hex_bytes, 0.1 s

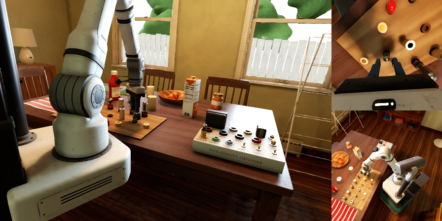R -136 319 931, 0 100 1, -59 -1 80, 36. Base. Camera 400, 2 32 95, 100 -6 0

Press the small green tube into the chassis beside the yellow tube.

7FF802875800800800ABF800800800
